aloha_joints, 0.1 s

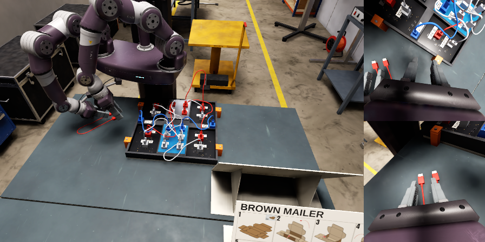R joints 6 59 27 98 30 47 -3, 232 -128 38, -63 43 -64, 56 83 1, 35. L joints -39 37 16 105 -14 44 -3, 318 33 150, -17 36 -92, 81 58 7, 35. Torso joints 774. Base. Camera 945 557 837, -68 -24 -69, -33 94 0
[-0.672, 0.637, 0.279, 1.839, -0.251, 0.770, -0.048, 0.37, 0.109, 1.032, 0.466, 1.709, 0.515, 0.812, -0.051, 0.37, 0.774, 0.000, 0.000, 0.000]

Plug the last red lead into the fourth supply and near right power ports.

[-0.672, 0.637, 0.279, 1.839, -0.251, 0.769, -0.048, 0.37, 0.109, 1.028, 0.476, 1.719, 0.522, 0.798, -0.063, 0.37, 0.774, 0.000, 0.000, 0.000]
